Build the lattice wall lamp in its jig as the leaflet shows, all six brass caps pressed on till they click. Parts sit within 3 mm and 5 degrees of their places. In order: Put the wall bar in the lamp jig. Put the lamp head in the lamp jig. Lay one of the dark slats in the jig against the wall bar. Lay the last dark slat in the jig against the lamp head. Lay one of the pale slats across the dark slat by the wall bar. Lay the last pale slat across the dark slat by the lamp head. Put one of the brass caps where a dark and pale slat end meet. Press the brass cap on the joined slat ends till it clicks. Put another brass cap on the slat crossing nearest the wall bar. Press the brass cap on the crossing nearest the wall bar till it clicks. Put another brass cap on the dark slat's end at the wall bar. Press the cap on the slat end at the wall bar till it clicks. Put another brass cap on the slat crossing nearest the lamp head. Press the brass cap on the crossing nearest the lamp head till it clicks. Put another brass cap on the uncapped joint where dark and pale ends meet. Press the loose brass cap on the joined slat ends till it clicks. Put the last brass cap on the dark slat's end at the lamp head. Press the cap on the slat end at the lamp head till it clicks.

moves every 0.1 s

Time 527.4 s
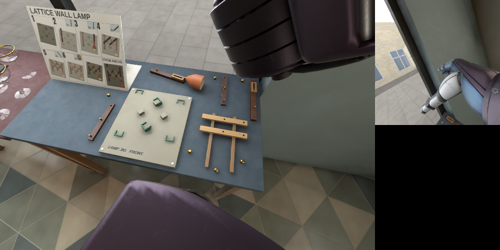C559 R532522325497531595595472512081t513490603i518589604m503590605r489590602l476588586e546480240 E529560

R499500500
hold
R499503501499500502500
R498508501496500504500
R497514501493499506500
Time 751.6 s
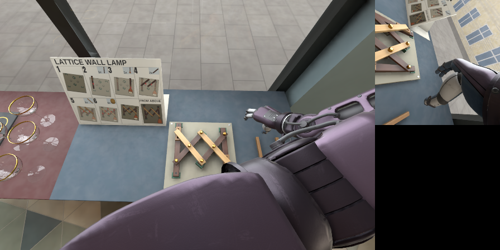C563 R560627314511597522432491573062t513502604i520576606m505576605r492534555l482533550e598526286 E478563

R510491498502496498500
R504496500
hold
hold
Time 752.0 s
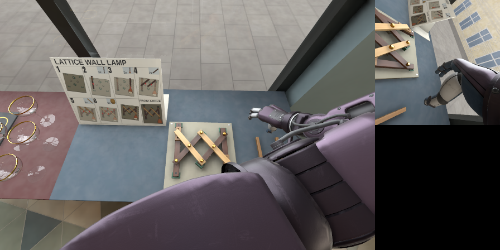C563 R562625313512597523430492571062t513502604i520576606m505576605r492534555l482533550e597522284 E478563

hold
hold
hold
hold
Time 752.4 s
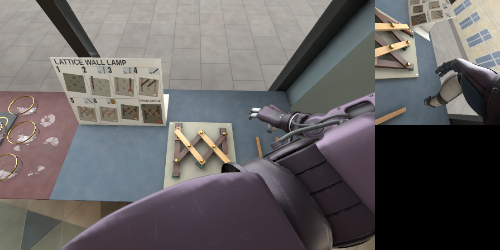C563 R562625313512597523431492571062t513502604i520576606m505576605r492534555l482533550e597522284 E478563

hold
hold
hold
hold
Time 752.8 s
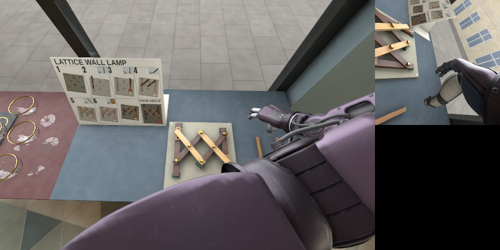C563 R562625313512597523431492571062t513502604i520576606m505576605r492534555l482533550e597522284 E478563

done
